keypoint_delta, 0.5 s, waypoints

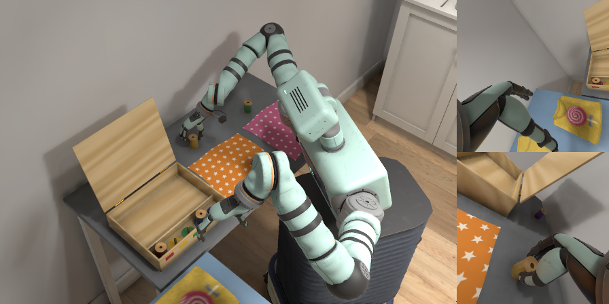R -142 1290 1295, 0 100 0, -96 0 -29, 28, tips 13 17 105, 18 57 105, 3 58 106. L -21 922 642, 0 100 0, 96 0 28, 81, tips 13 10 103, 18 -89 104, 3 -90 105. Base. Camera 1332, -1 72 69, 100 1 0

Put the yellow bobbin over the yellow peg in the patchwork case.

R500449491485500495516500504t501511498i499495498m500495499 L500500500
